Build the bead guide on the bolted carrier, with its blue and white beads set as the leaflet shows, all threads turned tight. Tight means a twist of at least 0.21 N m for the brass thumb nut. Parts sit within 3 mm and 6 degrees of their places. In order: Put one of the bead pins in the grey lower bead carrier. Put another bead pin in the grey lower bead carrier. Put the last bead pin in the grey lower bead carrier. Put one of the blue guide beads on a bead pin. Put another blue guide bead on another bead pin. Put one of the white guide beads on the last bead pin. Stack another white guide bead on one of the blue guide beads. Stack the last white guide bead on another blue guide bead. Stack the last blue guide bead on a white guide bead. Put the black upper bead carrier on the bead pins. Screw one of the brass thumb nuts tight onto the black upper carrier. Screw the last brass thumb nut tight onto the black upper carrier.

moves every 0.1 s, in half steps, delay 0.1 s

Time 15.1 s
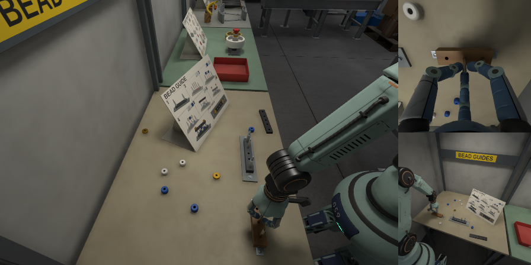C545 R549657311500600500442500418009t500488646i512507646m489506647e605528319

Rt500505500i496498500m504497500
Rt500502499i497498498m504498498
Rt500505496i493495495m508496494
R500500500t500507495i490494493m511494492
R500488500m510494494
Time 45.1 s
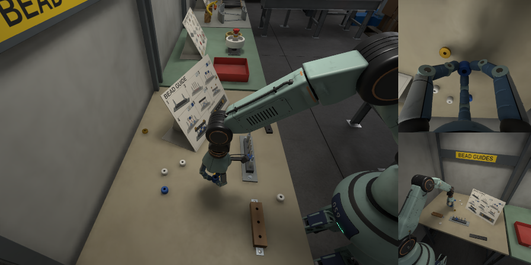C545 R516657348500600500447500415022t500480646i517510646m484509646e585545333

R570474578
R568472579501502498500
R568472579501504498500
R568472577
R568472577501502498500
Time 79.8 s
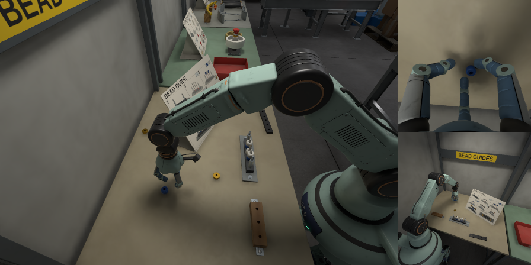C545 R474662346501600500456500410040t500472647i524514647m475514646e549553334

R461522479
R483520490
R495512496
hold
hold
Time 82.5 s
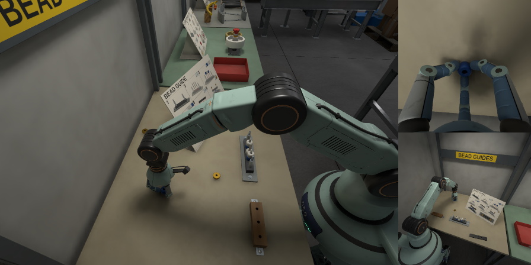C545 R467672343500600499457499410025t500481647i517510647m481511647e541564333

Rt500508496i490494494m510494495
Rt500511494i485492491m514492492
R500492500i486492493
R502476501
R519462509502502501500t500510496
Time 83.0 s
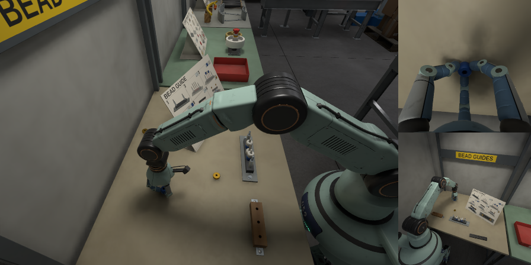C545 R467671343500600499457499410022t500482646i516509646m483509646e541564333

R548454522
R574458534500504500500
R587468541500506497500
R590474543500506497500
R591474544501506498500
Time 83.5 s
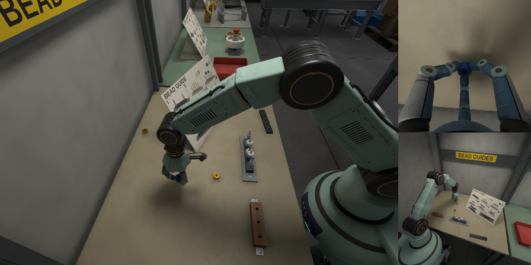C545 R483661350500600500454500411022t500482646i516509646m483509646e551549335

R594474544500506500500
R591476541
R590476543501504498500
R590476543500506497500
R591476544500506497500
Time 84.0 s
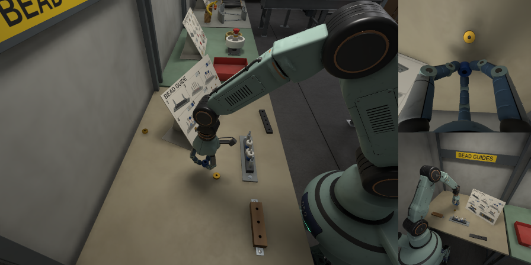C545 R509654362499600500450500414022t500482646i516509646m483509646e568534338

R591476544501506498500
R590476543501506498500
R593474543
R591476541501504498500
R588476542501506498500
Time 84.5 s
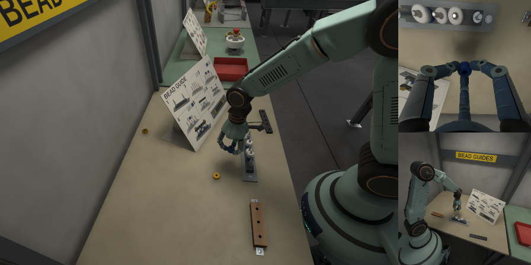C545 R534647374499600500446499416022t500482646i516509646m483509646e585525338

R582478540500506497500
R571484535500504497500
R554494527
R534504517501502498500
R514508508
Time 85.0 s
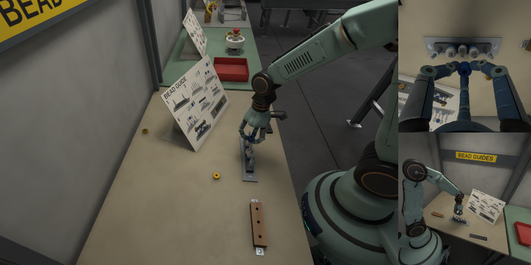C545 R553643383499600500442499418022t500482646i516509646m483509646e595521336

hold
hold
R500500500
hold
R500502500
R500508500i486494493m513494493
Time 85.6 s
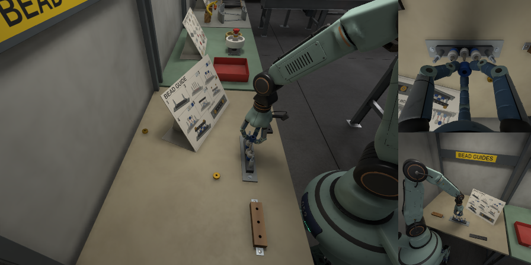C545 R554644383500600500442500419022t500482646i516509646m483509646e595521337

R502516501
R500522503
R499530502
R500536500
R500534500
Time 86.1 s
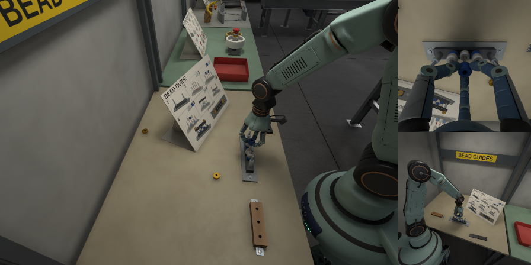C545 R554649384500600500442500418022t500482646i516510646m483510646e593522340

R500528500
R500516500
hold
hold
R500500500
hold
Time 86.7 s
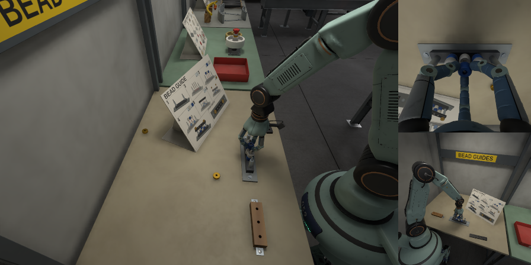C545 R554655384500600500442500419022t500482646i516510646m483510646e589524343

Rt500505498i493496497m507497497
Rt500501500i499500500m501500500
Rt500498500i502501500m498501500
Rt500496500i503502500m497502500
Rt500488500i509505500m491505500
Rt500483500i515508500m486508500
Ri512506500m490506500
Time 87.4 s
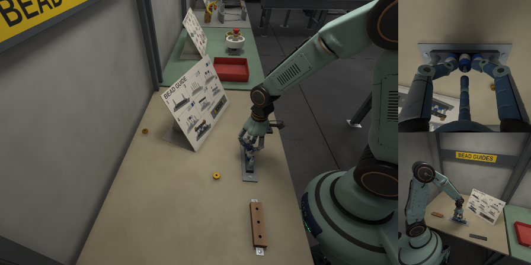C545 R554655384500600500442500419033t500476647i520513647m478512646e589524343

hold
hold
hold
R500490500
R500472500
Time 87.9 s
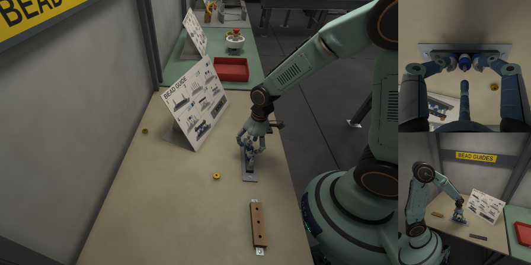C545 R554655384500600500442500419058t500463646i532519647m468518646e589524343

R509456511
R521444532500498500500
R535456557500496500500
R546484580500496500500
R550510591501496498500
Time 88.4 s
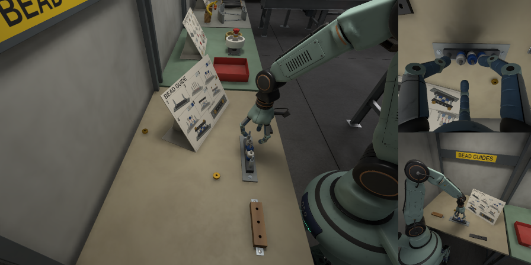C545 R558644390499600500443500418058t500463646i532519647m468518646e595521340

R553520593501496498500
R555522592501496498500
R555524592501496498500
R553524590501496498500
R553524590501496498500
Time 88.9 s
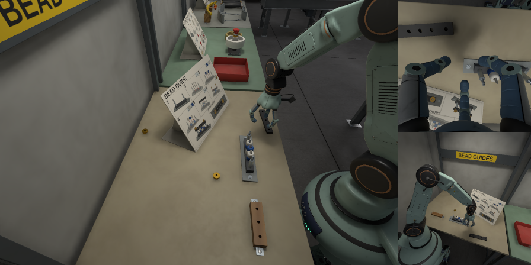C545 R573649415500600499446499416058t500463646i532519647m468518646e594526356

R553530590503496500500
R550536588503496500500
R543544573501496498500
R532554555501496498500
R521552535
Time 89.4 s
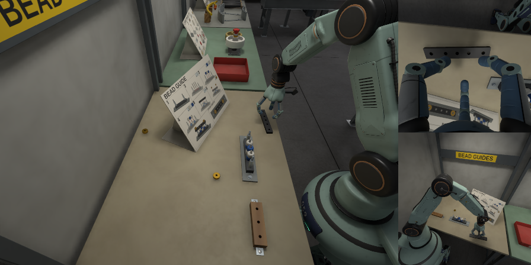C545 R586658439500600499450499414058t500463646i532519647m468518646e597536376

R508540516502498501500
R502524504
hold
hold
hold
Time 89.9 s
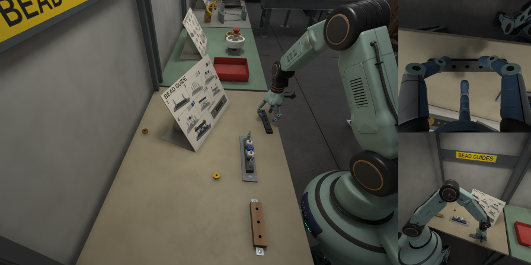C545 R589667444500600500451500413058t500463646i532519647m468518646e597542383

R500502497
R499504494
R497506493
R497508493
R497510493
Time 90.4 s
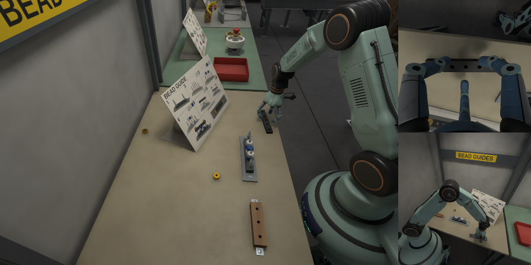C545 R589668442500600500451500413058t500463646i532519647m468518646e597542383

R498510496
R500512500
R500512500
R500510500
R500510500
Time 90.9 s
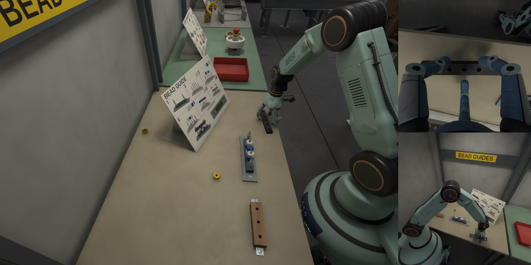C545 R589670442500600500451500413058t500463646i532519647m468518646e596543384

R500510500
R500512500
R500510500
hold
hold
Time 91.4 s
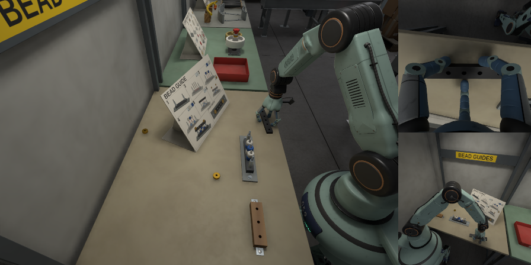C545 R589673442500600500451500413058t500463646i532519647m468518646e596544385

hold
Rt500505500i496497500m504498500
hold
Rt500505500i495497500m504498500
Rt500504500i495498500m504498500
Rt500505500i495498500m504498500
Ri495497500m504498500
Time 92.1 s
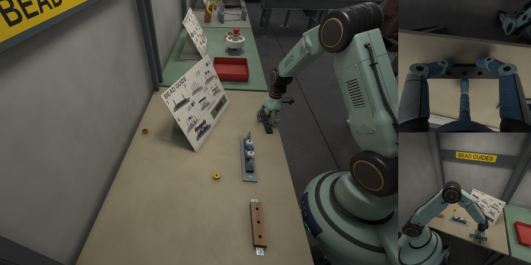C545 R589673442500600500451500413047t500469646i527515647m473516646e596544385

Rt500505500i495497500m504498500
Rt500505500i499500500m499500500
Rt500505500
Rt500501499i496498499m503498499
Rt500503498i492495497m509494497
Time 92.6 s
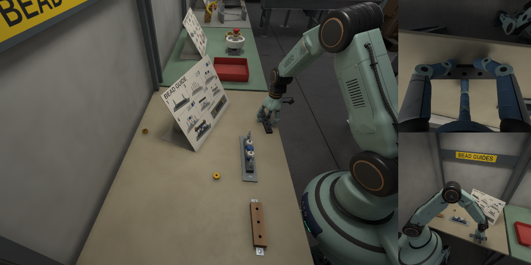C545 R589673442500600500451500413040t500474647i524513647m474516647e596544385

Rt500504498i490494496m512493496
R500494500t500505498i492497497
R500482500i494500498m509495497
R500464497
R498446496500502500500i494502499
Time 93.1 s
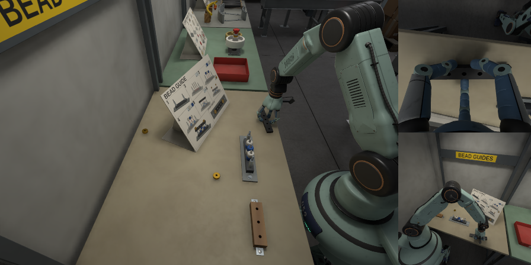C545 R589671442500600500451500413035t500476646i520509646m475515647e596544384

R492428487
R484416474500504500500
R476420455
R466436438498504499500
R458454425498504499500
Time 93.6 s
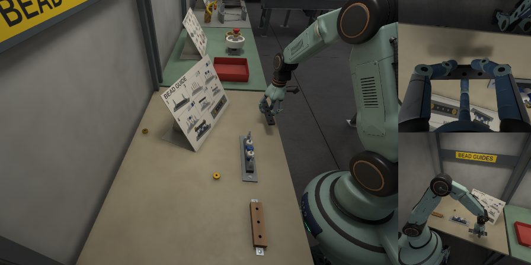C545 R586653436500600501449500414035t500476646i520510646m474515647e597533371

R454474417500504500500
R451486415500504500500t500503499i493502498m509493497
R449490414497504500500
R450490412t500504499i494497498m509495497
R452490413499504502500
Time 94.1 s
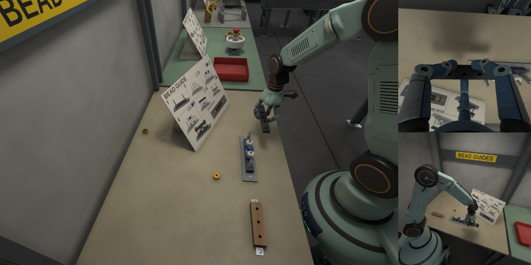C545 R573645414500600501446501416035t500476646i519511646m474515647e596524353

R451490415
R451490415497504500500i494499498
R455492423497504500500
R461496432m509494497
R472502453499502502500
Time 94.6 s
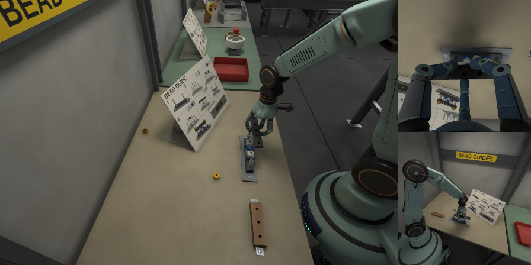C545 R560643391501600501443501418034t500477646i519509646m474515647e597520338

R484510471
R492510487
R496506495
hold
hold
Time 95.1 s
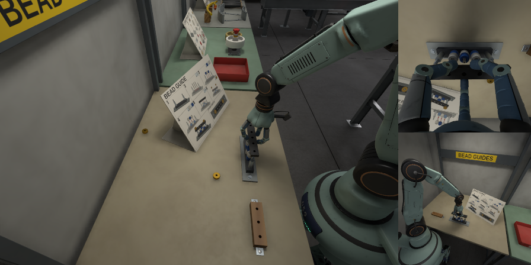C545 R556644383500600500442500419034t500477646i519509646m474515647e596520336

hold
R502502501i494501498
R502506501499502504500
R503510500500502507500
R504510501501502508500
R503508500i495499498
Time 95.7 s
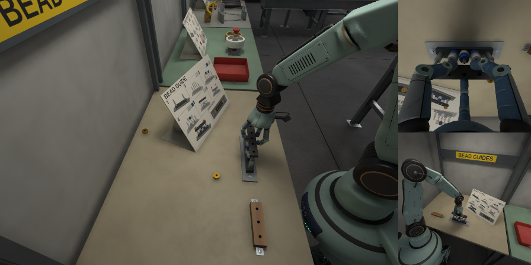C545 R556646383497600500441498419034t500477646i519509645m473515647e596520337

R503510500500500503500
R501512498
R500510500
R500510500
R500510500
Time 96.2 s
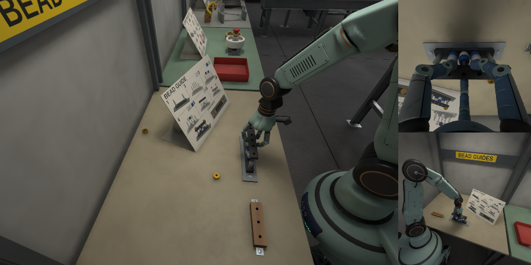C545 R556648383494600500441497419034t500477646i519509645m474515647e596521338

R500510500
R500510500
R500510500
R500510500
R500510500
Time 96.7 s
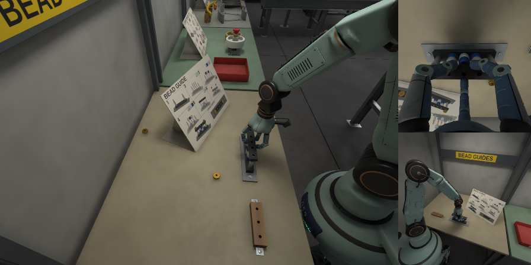C545 R556651383494600501441497419034t500477646i519509645m474515647e594521339

R500510500
R500510500
R500510500
R500510500
R500512500
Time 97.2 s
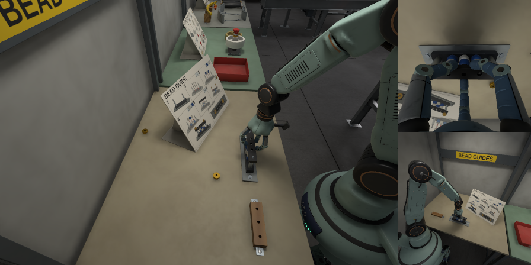C545 R556654383494600501441497419034t500477646i519509645m474515647e592522341

hold
R500504500
hold
R500500500
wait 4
Ri495501499
Rm509495497
R501500498t500501500i498500500m504498499
Rt500499500i501500500m499500500
Rt500497500i502501500m498501500
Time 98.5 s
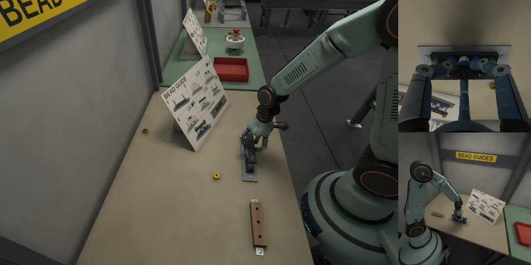C545 R556655383494600501441497419034t500477646i519509645m473515647e592523342

hold
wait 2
R500490500
R500474500
R487460491500496500500m501500500
R466452478500488500500t500499501i503503501m503499500
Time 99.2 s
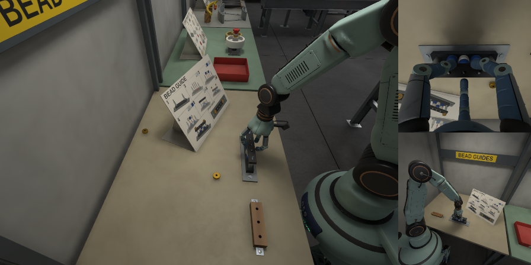C545 R556653383494600501441497419038t500474646i521510645m471515647e593522340

R443464463500482497500t500498501i504504501
R425488453500478497500
R414504448500476497500t500498500m502500499
R414508448500476497500i501502500
R417512447500476497500m501500500
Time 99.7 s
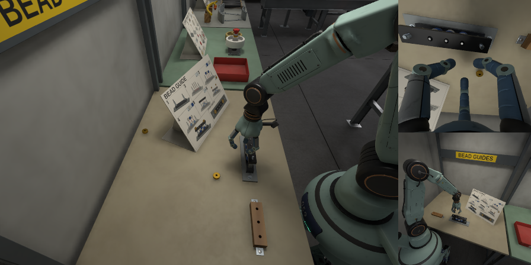C545 R541646373497600500455499411041t500472647i524513646m474515647e591522336

R417520447498474499500
R427540454500474500500
R443560463500478500500
R462568475500480500500
R479566488500482500500
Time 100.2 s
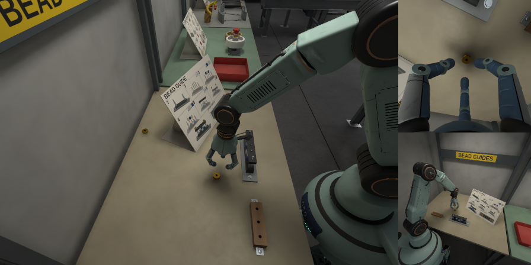C545 R520655360499600500477500403042t500471646i525515646m475515647e576529336

R492554494500488500500
R497534498500494500500
R500516500
hold
hold
